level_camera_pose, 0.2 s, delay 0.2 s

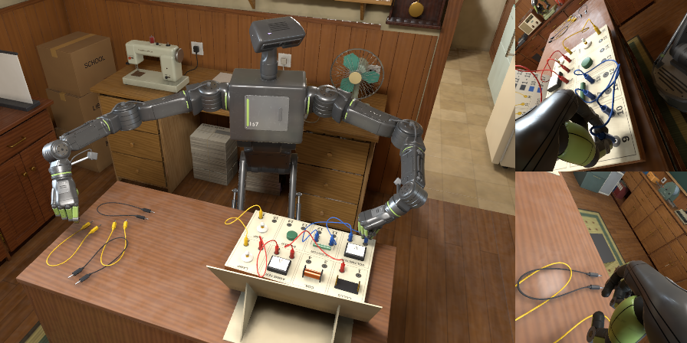R -570 911 1013, 0 100 0, 35 0 -94, 12, tips 17 28 106, 17 67 107, 6 43 74, -10 41 66, -21 39 60. L 375 976 1011, 0 100 0, 100 0 -9, 0, tips 14 -35 124, 16 -56 126, 7 -45 63, -10 -42 56, -22 -42 51. Base. Camera 1827, 1 58 82, 100 -1 0
R358728503500600500535500406012t500500500i500500500m500500500r500500500l500500500 L594744503500600500600500491000t500500500i500500500m500500500r500500500l500500500 B500500500

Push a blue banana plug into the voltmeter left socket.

Rt500499500 L594748503500600500600500491000t503476491i505526488m500499500l501501501
